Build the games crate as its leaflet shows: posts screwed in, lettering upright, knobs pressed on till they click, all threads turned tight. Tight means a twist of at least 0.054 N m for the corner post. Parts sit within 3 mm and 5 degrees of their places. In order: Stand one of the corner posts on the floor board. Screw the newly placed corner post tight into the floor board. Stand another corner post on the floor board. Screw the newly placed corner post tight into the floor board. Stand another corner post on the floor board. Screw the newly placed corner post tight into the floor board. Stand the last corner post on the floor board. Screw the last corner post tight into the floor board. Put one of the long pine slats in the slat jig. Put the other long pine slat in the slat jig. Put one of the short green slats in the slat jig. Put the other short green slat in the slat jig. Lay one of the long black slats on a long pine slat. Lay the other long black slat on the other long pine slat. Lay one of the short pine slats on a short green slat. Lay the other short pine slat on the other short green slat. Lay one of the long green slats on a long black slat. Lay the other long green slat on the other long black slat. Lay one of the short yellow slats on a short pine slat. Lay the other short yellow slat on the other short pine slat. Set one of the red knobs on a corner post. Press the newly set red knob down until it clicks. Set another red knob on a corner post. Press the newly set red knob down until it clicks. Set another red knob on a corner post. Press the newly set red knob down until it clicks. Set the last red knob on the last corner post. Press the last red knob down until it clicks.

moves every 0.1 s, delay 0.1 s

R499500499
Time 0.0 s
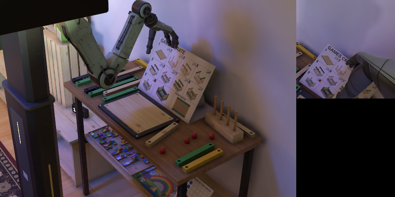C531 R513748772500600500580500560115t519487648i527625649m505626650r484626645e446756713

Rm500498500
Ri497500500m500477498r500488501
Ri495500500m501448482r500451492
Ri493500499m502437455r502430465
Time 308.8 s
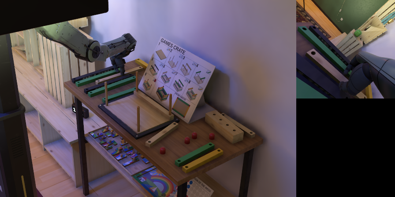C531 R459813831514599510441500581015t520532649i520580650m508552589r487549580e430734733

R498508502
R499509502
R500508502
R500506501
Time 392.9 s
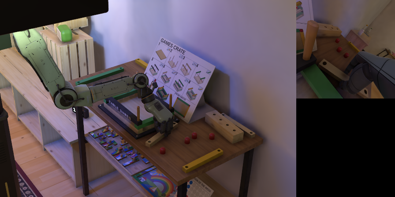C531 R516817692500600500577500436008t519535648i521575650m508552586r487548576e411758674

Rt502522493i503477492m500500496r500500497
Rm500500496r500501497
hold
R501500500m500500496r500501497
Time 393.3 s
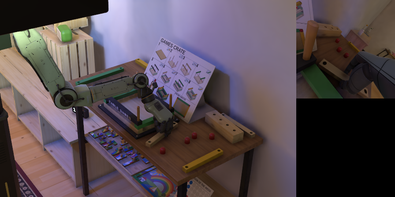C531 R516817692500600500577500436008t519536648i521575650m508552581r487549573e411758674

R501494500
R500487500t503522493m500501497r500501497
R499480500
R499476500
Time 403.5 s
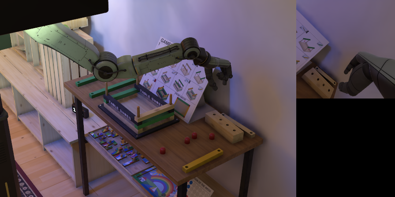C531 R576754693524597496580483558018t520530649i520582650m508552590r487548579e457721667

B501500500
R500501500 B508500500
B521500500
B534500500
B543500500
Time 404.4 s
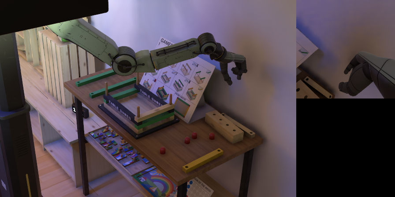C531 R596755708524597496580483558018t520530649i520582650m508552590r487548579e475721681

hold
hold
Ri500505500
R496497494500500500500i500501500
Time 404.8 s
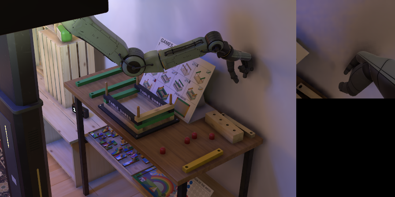C531 R601755713524597496580483558017t520530649i520581650m508552590r487548579e478724683

hold
R506508507
hold
hold
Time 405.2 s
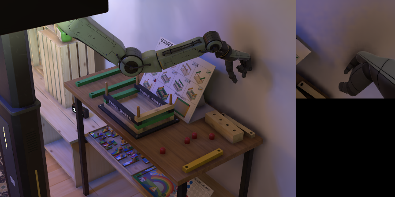C531 R600755711524597496580483558018t520530649i520582650m508552590r487548579e478723684

hold
hold
R499502501
R500506502e508494505
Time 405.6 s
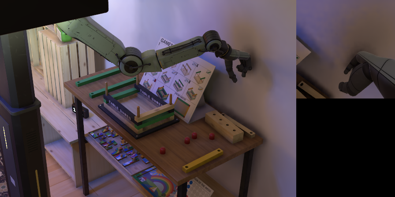C531 R599754710524597496580482558018t520530649i520582650m508552590r487548579e479723684

R499510500e508500505
R497514498e508506505
R497519498e508510504
R499526499e507512504
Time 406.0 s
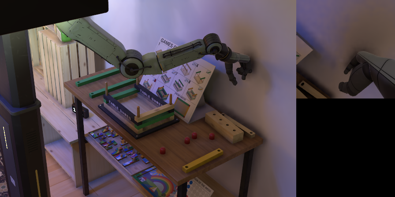C531 R600758711524597496580483558018t520530649i520582650m508552590r487548579e478727684

R499525500e508512504
R499521500e508511504
R498518499e508511504
R498520499e508511504
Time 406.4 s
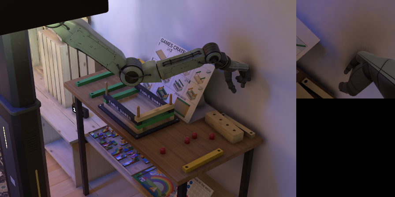C531 R600769711524597496580483558018t520530649i520582650m508552590r487548579e478736684

R498520499e508511504
R498520500e508511504
R498519499e508511504
R498520499e508511504
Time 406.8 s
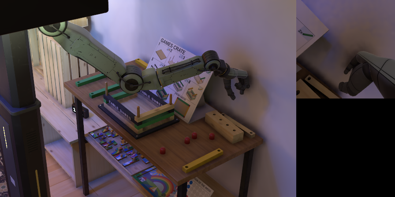C531 R600778711524597496580483558018t520530649i520582650m508552590r487548579e478745684

R499520499e508511504
R499520499e508511504
R499519500e508511504
R498517500e508511504
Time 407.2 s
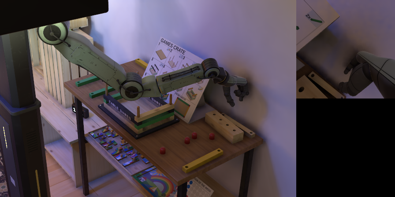C531 R600787711524597496580483558018t520530649i520582650m508552590r487548579e478754684

R498511499e508509504
R498504499
R499500499
hold
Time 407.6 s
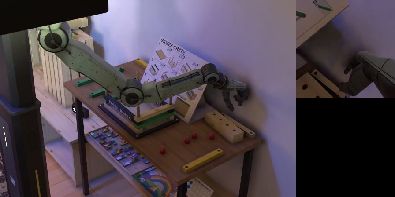C531 R600792711524597496580483558018t520530649i520582650m508552590r487548579e479761684

hold
hold
R498508499
R498516498
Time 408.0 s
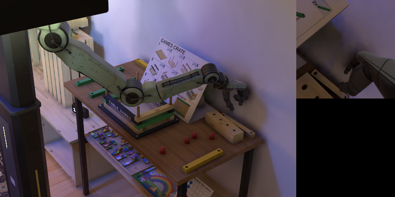C531 R600792711524597496580483558018t520530649i520582650m508552590r487548579e479760684

R497522498
R497523498
R497521498
R498516498
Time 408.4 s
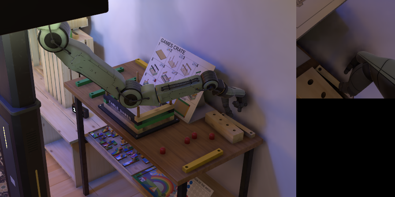C531 R600801711524597496580483558018t520530649i520582650m508552590r487548579e477762684

R498508499
hold
hold
hold
R499500499
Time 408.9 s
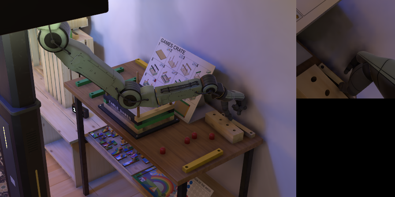C531 R599804711524597496580483558018t520530649i520582650m508552590r487548579e476763683

hold
R500504500
R503512502500500501500
R502515501
R496513497
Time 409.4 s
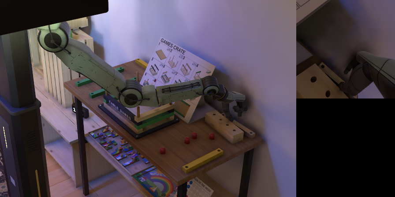C531 R601807711523597496580484558016t519531649i520582650m508552590r487548579e478761684

R490510494
R488508492
R493504495t501496501
R501504501
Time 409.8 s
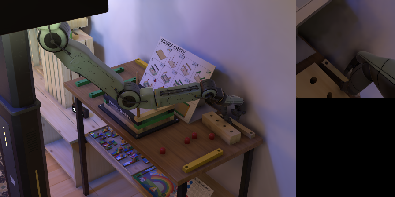C531 R598810709523597495580483558015t519533648i520582650m508552590r487548579e476764683

R505506505t501495501
R506507505
R504507503t500498500
R500509501t500501500
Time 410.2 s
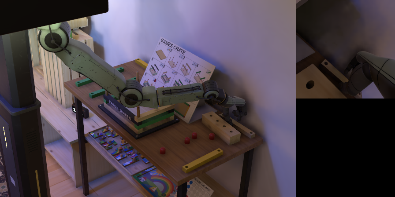C531 R601813711523597495580484558019t520528649i520582650m508552590r487548579e478761684

R497510499500500500500
R495505498499500502500t500502500
R494502497497500504500
R494501496495500506500
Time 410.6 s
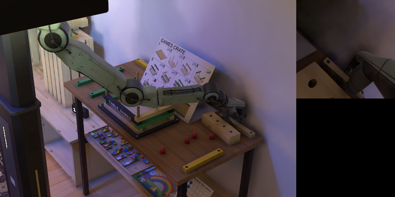C531 R600816711521598494580487558016t520531649i520582650m508552590r487548579e479760684

R494501496495500507500t500499500
R495501498495500506500
R496501499497500504500t500498500
R497500500499500502500
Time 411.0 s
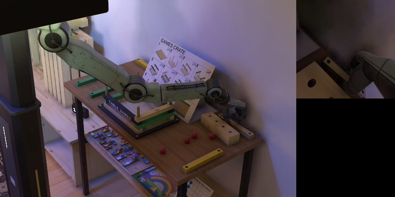C531 R599817710512598487581498559016t520532649i520582650m508552590r487548579e482756685

R498499499t500498500
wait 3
Rt499498500
R497498499
hold
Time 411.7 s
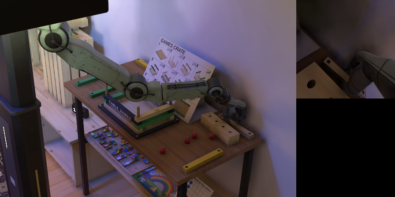C531 R599817710510599486581500559017t520531649i520582650m508552590r487548579e483755686

hold
hold
Rt500504500i500496500
Rt500505500i500494500
Rt501505500i501494500
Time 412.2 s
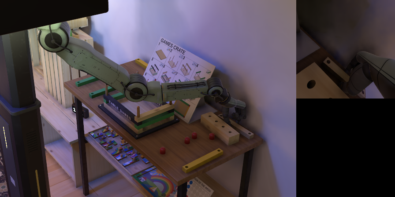C531 R599816710510599486581500559015t519532649i520580650m508552590r487548579e483755686

Rt501505500i501493500
Rt501500500i500498500
Rt501508498i501490497m500500498r500500499
Rt502517495i503482494m500499496r500500496
Rt502524493i504478492
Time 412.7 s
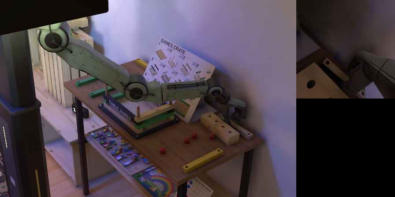C531 R599816710510599487581499559010t520534649i521575651m508552589r487548579e483755686

Rm500500496r500500496
Rt502524493i504478492m500500496r500500497
Ri503477492m500500496r500500497
Rm500500496r500501497
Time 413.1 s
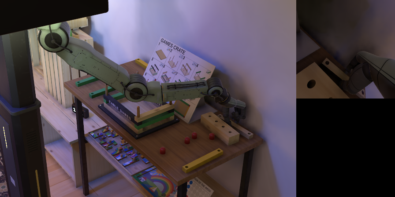C531 R599816710510599487581499559008t520536649i522575650m508552584r487548574e483755686

hold
R498495499m500500496r500501497
R498487499
R498479499m500501497r500501497
